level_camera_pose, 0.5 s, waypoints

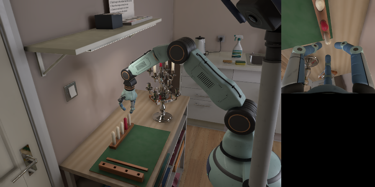R -99 629 1096, -8 99 14, -45 -16 88, 40, tips 0 -28 147, 25 14 146, -24 14 146. Base. Camera 775, -2 43 90, 100 4 0
R475657524492599514455484588040t500500500i500500500m500500500 B500500500

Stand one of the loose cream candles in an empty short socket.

R473659524492599515455484588040t500500499i500501500
